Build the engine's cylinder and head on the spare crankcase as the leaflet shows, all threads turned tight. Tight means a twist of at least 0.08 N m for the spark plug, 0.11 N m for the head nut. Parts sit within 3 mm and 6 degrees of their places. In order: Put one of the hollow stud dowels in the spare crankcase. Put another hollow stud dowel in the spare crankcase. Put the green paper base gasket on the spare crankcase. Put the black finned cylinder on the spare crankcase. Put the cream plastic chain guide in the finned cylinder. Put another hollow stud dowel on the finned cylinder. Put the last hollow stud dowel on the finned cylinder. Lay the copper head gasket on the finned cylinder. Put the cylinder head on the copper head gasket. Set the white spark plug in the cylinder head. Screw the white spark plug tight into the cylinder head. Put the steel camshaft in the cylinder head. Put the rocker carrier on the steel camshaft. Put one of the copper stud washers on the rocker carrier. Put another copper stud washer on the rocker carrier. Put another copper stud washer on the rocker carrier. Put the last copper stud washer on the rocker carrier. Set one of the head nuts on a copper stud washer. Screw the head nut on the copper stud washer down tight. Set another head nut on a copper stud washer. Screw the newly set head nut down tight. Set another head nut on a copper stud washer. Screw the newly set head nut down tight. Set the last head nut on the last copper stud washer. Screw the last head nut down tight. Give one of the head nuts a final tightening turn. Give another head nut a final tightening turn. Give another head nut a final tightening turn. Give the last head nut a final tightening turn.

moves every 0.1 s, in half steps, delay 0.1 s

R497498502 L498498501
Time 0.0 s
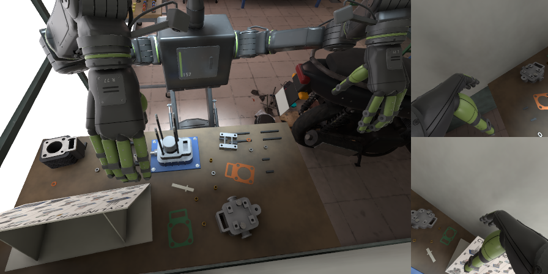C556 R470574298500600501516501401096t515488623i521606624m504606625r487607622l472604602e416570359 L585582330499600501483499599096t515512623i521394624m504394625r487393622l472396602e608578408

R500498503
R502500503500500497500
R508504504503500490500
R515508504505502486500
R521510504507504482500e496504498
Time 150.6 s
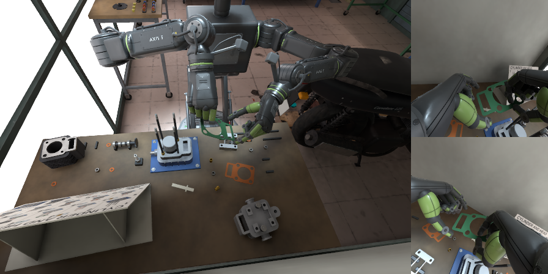C556 R504607341509599494504493400000t517534607i519554609m507545562r490543556l478542551e428585387 L521612335419557488490506599052t515499624i515408625m506456574r490460566l479461560e621601406

L487506500
L491504502t500494500i500507500
L496502501t500495500i500506500
Lt500495500i500506500
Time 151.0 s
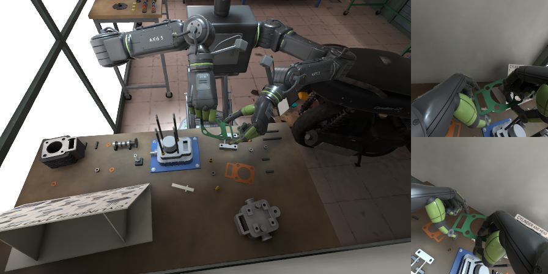C556 R504607341509599494504494400000t517534607i519554609m507545562r490543556l478542551e428585388 L518614335419557488490506599042t515493624i515415625m506456574r490460566l479461560e619602405

Lt500496500i500506500
Li500504500r500500499
Lt501493500i501508500m500500497r500500497l500500498
Lt501490500i501509500l501500497
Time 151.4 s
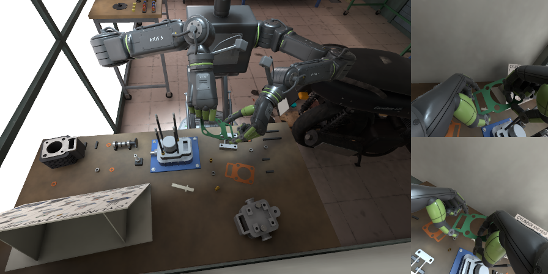C556 R504607341509599494504494400000t517534607i519554609m507545562r490543556l478542551e428585388 L518614335419557488490506599039t515491624i515418625m506456574r490460566l479461560e619602404

Lt501489500i501510500m500500497r500500497
Lt500489499i500509499m500500497r500500497l501499497
Rt501507496i501497498 Lt500490499i500508499m500500497r500500497
Li500508499m500500497r500500497l500500498
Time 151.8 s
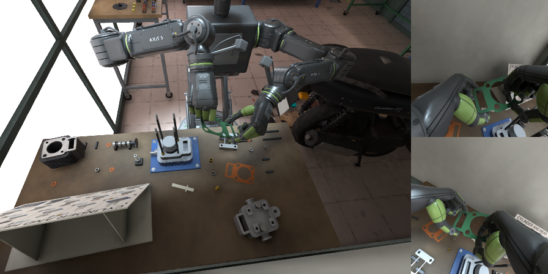C556 R504607341509599494504493400000t517534607i519553608m507545562r490543556l478542551e428585388 L518614335419557488490506599033t515487624i515423625m506456570r490460562l479461556e619602404

Lt501490499m500500497r500500497l500500498
Lm500500497l500500498
Rt500505497i500497499 Lm500500497r500499497l500499498
Rt500502499i500499500
Rt500499500i500501500 Lm500499497l500499498
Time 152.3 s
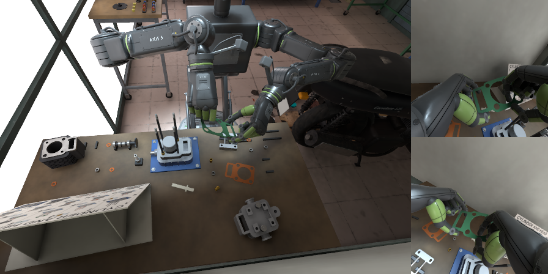C556 R504607341509599494504493400000t517534607i520554608m507545562r490543556l478542551e428585388 L518614335419557488490506599032t515487624i515423625m506456565r490460558l479460553e619602404

Rt500496500i500503500
Rt500494501i500505500 Lr500499499l500499499
Ri499510500m500499505r500498503l501498502
Rt500498500i498508500m500498507r500497504l500499503
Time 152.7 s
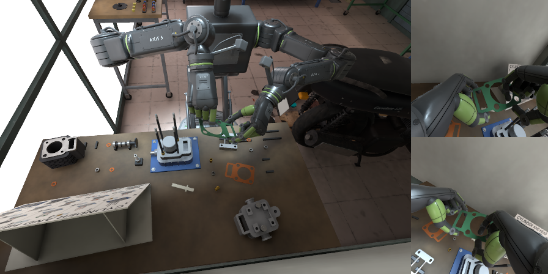C556 R504607341509599494504494400006t517530607i519558608m507545563r490543556l478542551e428585388 L518614335419557488490506599033t515487624i515423625m506455563r490459557l478459551e619602404

Rt500500499m500498508r500499505l501498506 Lt500491499r499498499
Rm499500506r500499503l500499503
Rm499501505r500500502l501498503
Rr500500502l500499503
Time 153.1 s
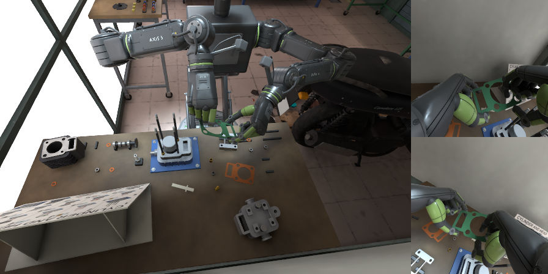C556 R504607341509599494504494400009t517529607i518564608m506543572r490541561l478540556e428585388 L518614335419557488490506599033t515487624i515423625m506455563r490457556l478458551e619602404

Rr500500502
R500496503r500500502
R500484503r500500502
R498470504r500500502l501500501
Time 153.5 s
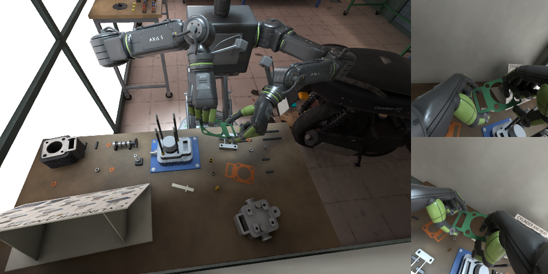C556 R503606341509599494504494400010t517529607i518565608m506543574r490541564l478539559e428585388 L518614335419557488490506599033t515487624i515423625m506455563r490457556l478458551e619602404

R496458505r500500502
R496456505
R498462504
R498472504
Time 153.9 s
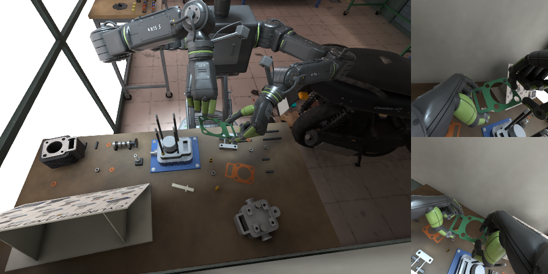C556 R503598341509599494504493400010t517529607i518565608m506543574r490540566l479539560e429582388 L518614335419557488490506599033t515487624i515423625m506455563r490457556l478458551e619602404

R500484503e501488504
hold
hold
hold
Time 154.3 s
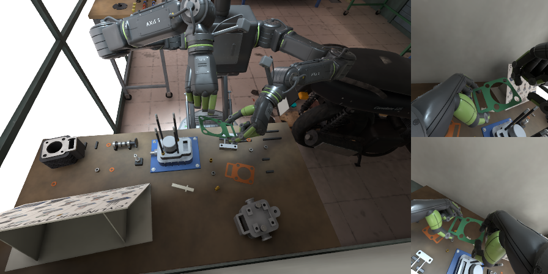C556 R503595341509599494504493400010t517529607i518565608m506543574r490540566l479539560e430579389 L518614335419557488490506599033t515487624i515423625m506455563r490457556l478458551e619602404

hold
R484500509500496497500 L484494509504500495500
R465502516502490496500 L462490516507500490500
R442504526504486495500 L435486523512500483500
R427504532504482492500 L420484530516500478500
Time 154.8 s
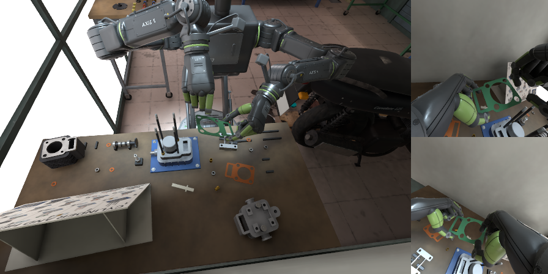C556 R500596343510599495507494400010t517529607i518565608m506543574r490540566l479539560e425581390 L515614336421561490490504599033t515487624i515423625m506455563r490457556l478458551e616600403

R420504537506478491500 L412482533516500475500e410436467
R417506539507476492500 L408482534518500474500e400434473
R417506539507476492500 L412486533518500474500
R419506538507478492500 L420492530515500476500
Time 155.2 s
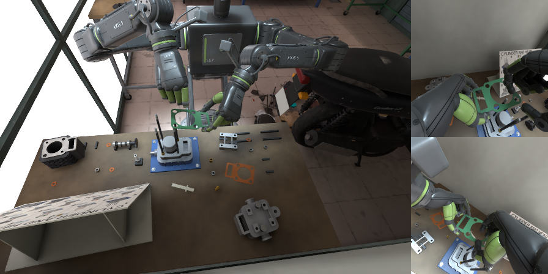C556 R483597351517599500522496403010t517529607i518565608m506543574r490540566l479539560e409589400 L497611343433574499490493599033t515487624i515423625m506455563r490457556l478458551e597587396

R425506536506478491500 L438506524512500483500
R431506534505480494500 L459516518509500488500
R444504529504482495500e461522552 L483520510505500494500
R455502524504486495500e473516540 L498518504
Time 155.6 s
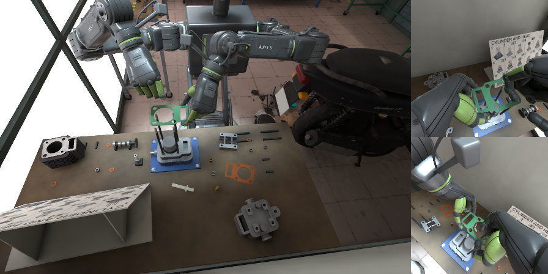C556 R466599359522597507537498407010t517529607i518565608m506543574r490540566l479539560e396598412 L483613349445583506489485598033t515487624i515423625m506455563r490457556l478458551e580582394

R470500517503490498500e482510529 L504510502
R481500512502494499500
R490498507 L501498502
hold
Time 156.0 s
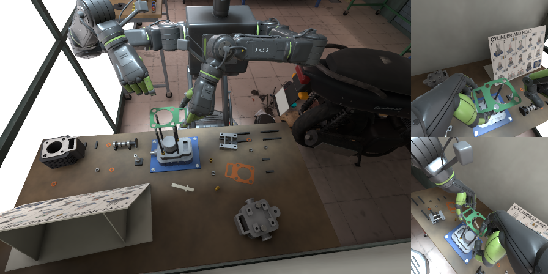C556 R459600362524597510544498410010t517529607i518565608m506543574r490540566l479539560e391600419 L483615349445583507489484598033t515487624i515423625m506455563r490457556l478458551e579583393

hold
L502498503
hold
hold
